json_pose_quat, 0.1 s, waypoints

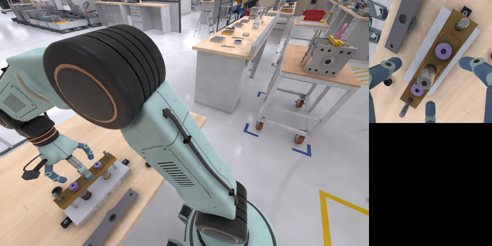R 426 65 1012, -21 3 -98, 97 -10 -21, 97, tips 0 -56 147, 49 28 147, -49 28 147. Base. Head -66 45. Camera 8 135 1467, 29 -65 -70, -92 -40 0
{"arm": {"position": [0.426, 0.065, 1.012], "rotation": [0.082, -0.740, -0.665, 0.066], "gripper": 0.097, "thumb": [0.000, -0.056, 0.147], "index": [0.049, 0.028, 0.147], "middle": [-0.049, 0.028, 0.147]}, "base": [0.000, 0.000, 0.000], "head": [-1.156, 0.777]}

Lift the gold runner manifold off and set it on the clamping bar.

{"arm": {"position": [0.424, 0.065, 0.966], "rotation": [0.078, -0.740, -0.665, 0.064], "thumb": [0.000, -0.057, 0.146]}, "base": [0.000, 0.000, -0.001]}
